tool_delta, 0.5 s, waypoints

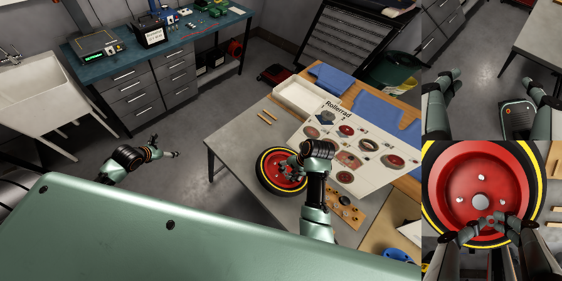R 346 683 232, 0 100 0, 72 0 -69, 11, tips 0 -18 144, 12 10 146, -12 11 146. L -211 646 342, 25 79 56, 92 0 -40, 107, tips 0 63 145, 12 -61 147, -12 -62 147. Base. Camera 797, 0 86 51, 100 0 0

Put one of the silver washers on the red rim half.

R484471523499500499489t500511496i500492497m500491496 L500500500500500500499t500500500i500500500m500500500 B500500500
